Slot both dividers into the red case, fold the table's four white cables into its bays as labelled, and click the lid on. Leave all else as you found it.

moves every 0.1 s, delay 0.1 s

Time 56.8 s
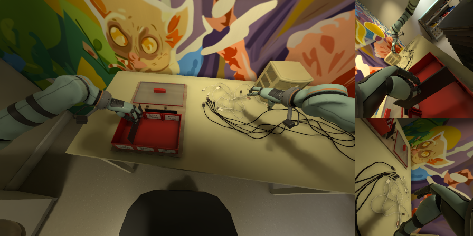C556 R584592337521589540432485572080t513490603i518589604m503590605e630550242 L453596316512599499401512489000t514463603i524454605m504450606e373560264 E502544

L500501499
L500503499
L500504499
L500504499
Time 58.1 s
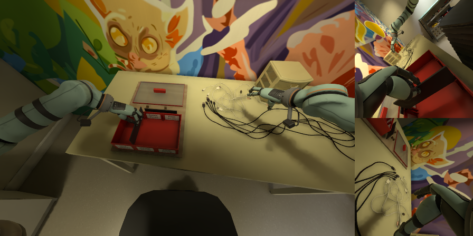C556 R584592337521589540432485572080t513490603i518589604m503590605e630550242 L453601316513599498402513488000t514463603i524454605m504450606e374562263 E502544

L500516499
L499516499
L499514498
L500510499
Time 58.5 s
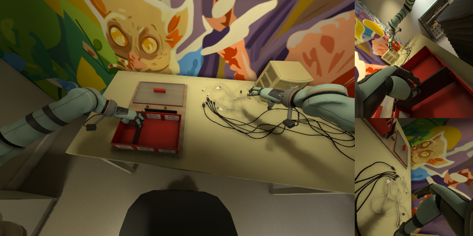C556 R584592337521589540432485572080t513490603i518589604m503590605e630550242 L453608316513599498402513488000t514463603i524454605m504450606e375567262 E502544

L500508499
L500505499
hold
hold
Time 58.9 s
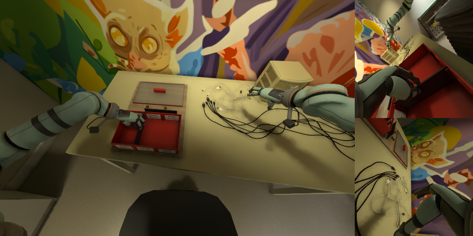C556 R584592337521589540432485572080t513490603i518589604m503590605e630550242 L453612316513599498402513488000t514462603i524454605m504450606e375569262 E502544

Lt497508501i501492500m500496500
Lt496517502i499492501m500493500
Li499492500m499492499
Lt497517501i498494500m499496500
Lt499502500i496498500m499501500
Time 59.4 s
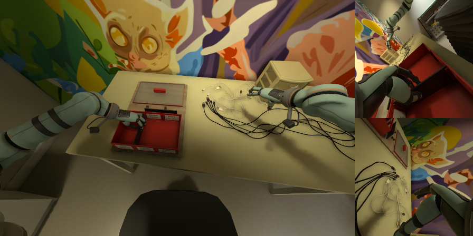C556 R584592337521589540432485572080t513490603i518589604m503590605e630550242 L453612316513599498402513488016t511474605i524447605m504444605e375569262 E502544

Lt500495499i496500500m500504500
Lt501492499i496502500
hold
hold
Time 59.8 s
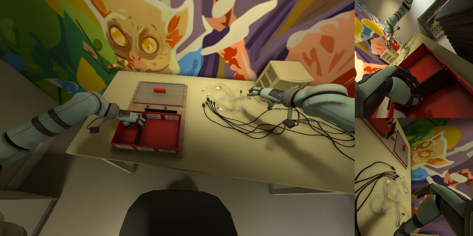C556 R584592337521589540432485572080t513490603i518589604m503590605e630550242 L453612316513599498402513488017t510475604i519446605m503446605e375569262 E502544

L500492499
L500485499
L500480500
L501478500500498500500
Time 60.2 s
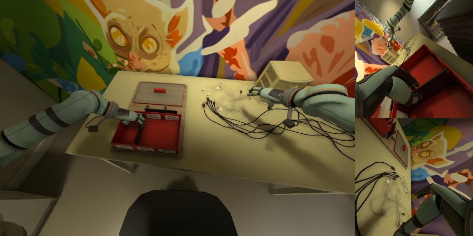C556 R584592337521589540432485572080t513490603i518589604m503590605e630550242 L453608316513599499402513488014t511473604i518447605m504446605e374566263 E502544

L504480504500493500500
L508485508499486501500
L512491512499480502500
L515496515499475502500e508502512
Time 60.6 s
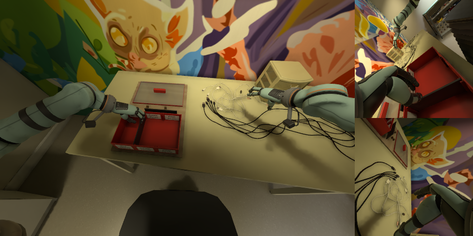C556 R584592337522589540432485572080t513490603i518589604m503590605e630550242 L455601319512599499405511472014t511473604i518447605m504446605e375562266 E502544

L517497517499472502500e511505515
L517498517499472503500e514505518
L517498517499472503500e518507521
L517498517499471502500e521509523
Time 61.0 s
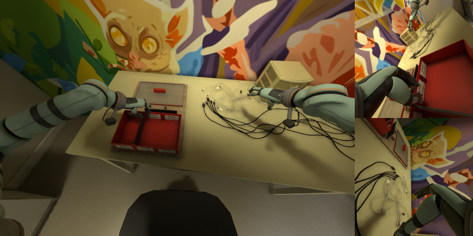C556 R584592337522589540432485572080t513490603i518589604m503590605e630550242 L462601326508600501420507440014t511473604i518447605m504446605e379563271 E502544

L517498517499471502500e525509524
L517498517499472503500e529508526
L517498517500472503500
L516499517500473503500
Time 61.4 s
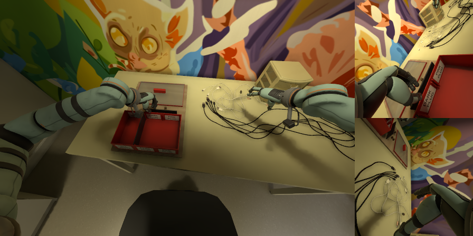C556 R584592337522589540432485572080t513490603i518589604m503590605e630550242 L470600335503600500457502410013t511473604i518447605m504446605e392567284 E502544

L513502514499477503500
L510507510499482502500
L506509506500489502500
L502510502501495501500
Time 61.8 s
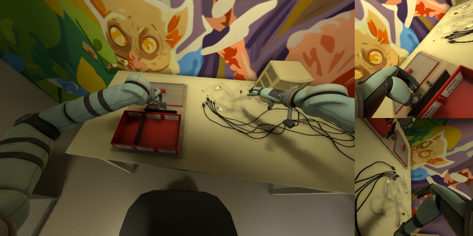C556 R584592337521589540432485572080t513490603i518589604m503590605e630550242 L475602340500600499485499401013t511473604i518447605m504446605e401568290 E502544

L500506499
hold
hold
hold
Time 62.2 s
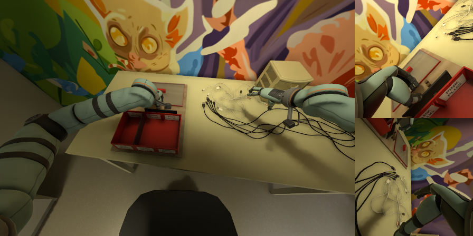C556 R584592337521589540432485572080t513490603i518589604m503590605e630550242 L476605341499600500490500401013t511473604i518447605m504446605e403570290 E502544

hold
L499505499497500500500
L499511499495500500500
L499511499
L499509498498500500500
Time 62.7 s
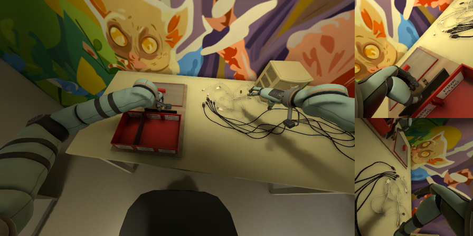C556 R584592337521589540432485572080t513490603i518589604m503590605e630550242 L476608341499600496490496401013t511473604i518447605m504446605e404571290 E502544

L499508498
L499506499
L499503499
hold
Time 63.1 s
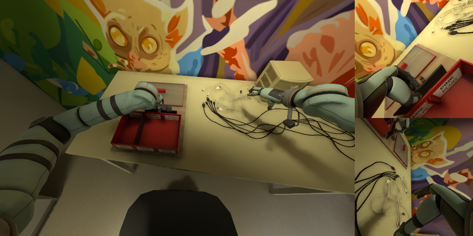C556 R584592337521589540432484572080t513490603i518589604m503590605e630550242 L475612341499600494490494401012t511472604i518447605m504446605e404573290 E502544

Lt501501501
hold
Lt500502501i500507500m500507500
Lt501490498i500508499
Lt503480494i499509498
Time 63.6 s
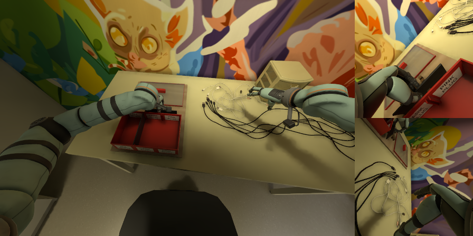C556 R584592337521589540432484572080t513490603i518589604m503590605e630550242 L475612340499600494490494401010t511472605i518450605m504450605e404573289 E502544

Li499507498
Li499509498
Li499511497m500504499
Li499513496m500506499
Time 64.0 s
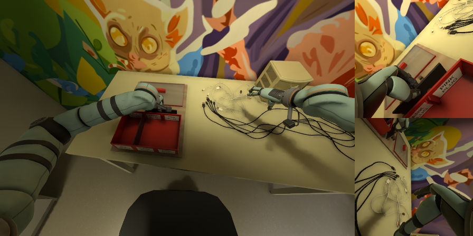C556 R584592337521589540432485572080t513490603i518589604m503590605e630550242 L475612341499600494490494401000t512464603i518452606m503451606e404573289 E502544

Li499513495m500507498
Lm500508497
Lt502486495i500511495m501508496
hold
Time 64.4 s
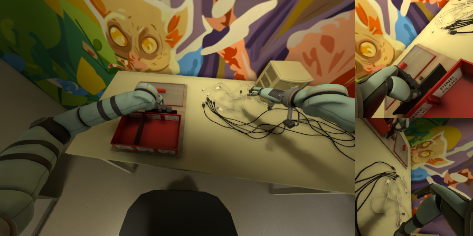C556 R584592337521589540432484572080t513490603i518589604m503590605e630550242 L475612341499600494490494401000t512466604i517454605m503453606e404573289 E502544

hold
L499493499
L500485499
L500475499500503500500
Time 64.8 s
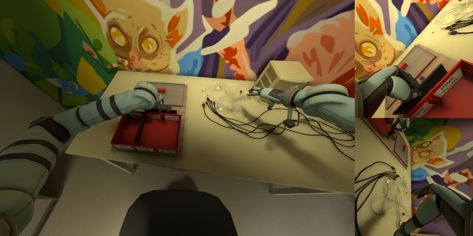C556 R584592337521589540432485572080t513490603i518589604m503590605e630550242 L475611340499600494490494401000t512466605i519455605m504454606e404573290 E502544

L499468499501506500500
L499465497501511499500
L500467493501515499500
L499476488501520499500
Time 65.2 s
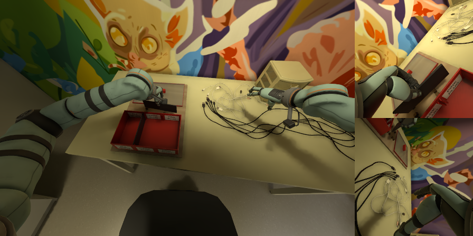C556 R584592337521589540432484572080t513490603i518589604m503590605e630550242 L475597340499600496477496403000t512466605i519455605m504454606e402566291 E502544

L499487483501525498500
L499494479501527498500
L499497477501529498500
L500499477501530497500
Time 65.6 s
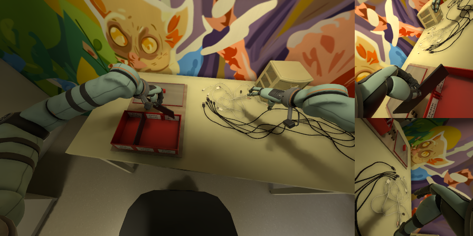C556 R584592337521589540432484572080t513490603i518589604m503590605e630550242 L476592331500600498438499422000t512466605i519455605m504454606e394564286 E502544

L500500477501529497500
L500499477502529498500
L499499477502530498500
L499500477501529498500e496508492
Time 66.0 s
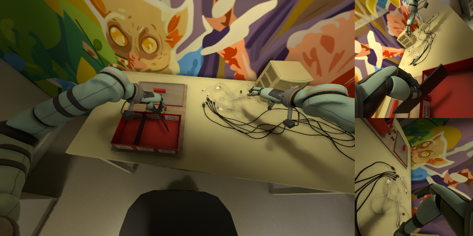C556 R584592337521589540432484572080t513490603i518589604m503590605e630550242 L476592323503600501413503451000t512466605i519455605m504454606e390566282 E502544

L500499478501528498500
L500499481500524498500
L500500485500518498500
L500500492500510499500
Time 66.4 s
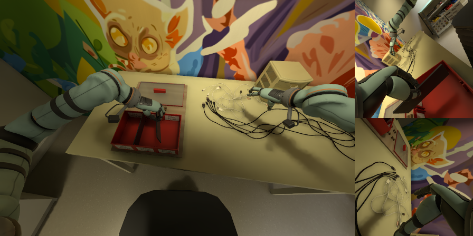C556 R584592337521589540432485572080t513490603i518589604m503590605e630550242 L476593314506600501401506488000t512466605i519455605m504454606e388568280 E502544

L499499497
hold
hold
hold
L500501499500504504500
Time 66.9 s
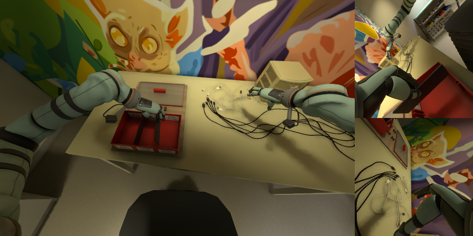C556 R584592337521589540432485572080t513490603i518589604m503590605e630550242 L476593313507600500400507493000t512466605i519455605m504454606e388568280 E502544

L500504499500508508500
L501505499500509509500
L501505499500508509500
hold
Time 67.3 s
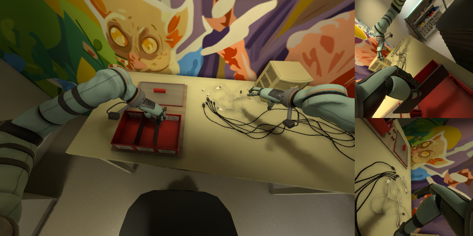C556 R584592337522589540432485572080t513490603i518589604m503590605e630550242 L476595313495600500400495504000t512466605i519455605m504454606e391566283 E502544

hold
L499498498500500500500
hold
hold
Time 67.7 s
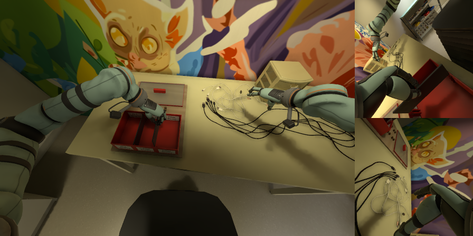C556 R584592337521589540432485572080t513490603i518589604m503590605e630550242 L476596313492600500401492507000t512466605i519455605m504454606e393565285 E502544

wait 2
L499500499
L499502499501500499500
L499503499
L499503499
